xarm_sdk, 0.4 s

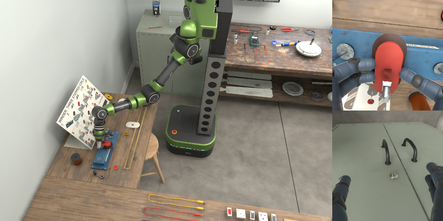R 216 -531 680, 17 -37 -91, 98 12 13, 126, tips 0 -75 146, 12 74 147, -12 74 147. L 523 725 852, 0 -3 -100, -2 100 -3, 33, tips 0 25 128, 12 -25 130, -12 -25 130. Base. Camera -21 1511 2175, 12 -64 -76, -99 -17 -1
right.set_servo_cartesian([216.2, -530.6, 680.4, 171.8, 22.5, 93.7])
right.set_gripper_position(850)
right.move_thumb(0.0, -74.9, 145.6)
right.move_index(11.5, 73.7, 146.7)
right.move_middle(-11.5, 73.7, 146.7)
left.set_servo_cartesian([522.6, 724.9, 851.6, -178.6, -0.2, -178.6])
left.set_gripper_position(221)
left.move_thumb(0.0, 25.2, 128.4)
left.move_index(11.5, -24.6, 129.5)
left.move_middle(-11.5, -24.8, 129.9)
base.move(0.0, 0.0, 0.0)

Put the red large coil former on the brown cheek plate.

right.set_servo_cartesian([216.2, -530.5, 680.5, 171.8, 22.4, 93.6])
right.move_index(11.5, 73.6, 146.8)
right.move_middle(-11.5, 73.6, 146.7)
left.set_servo_cartesian([522.6, 725.2, 843.2, -178.5, -0.2, -178.6])
left.set_gripper_position(122)
left.move_thumb(0.0, 16.0, 124.7)
left.move_index(11.5, -16.9, 126.2)
left.move_middle(-11.5, -18.4, 127.5)
base.move(0.1, 0.0, 0.0)
